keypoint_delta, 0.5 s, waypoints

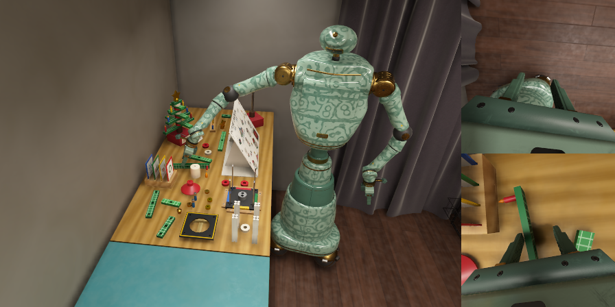R -274 1138 1591, -40 92 -1, -1 1 100, 60. L 843 1374 1522, 20 98 -1, -27 4 -96, 54. Base. Camera 1954, 0 56 83, 100 0 0

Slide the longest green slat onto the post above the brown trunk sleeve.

R500494513 B500500500
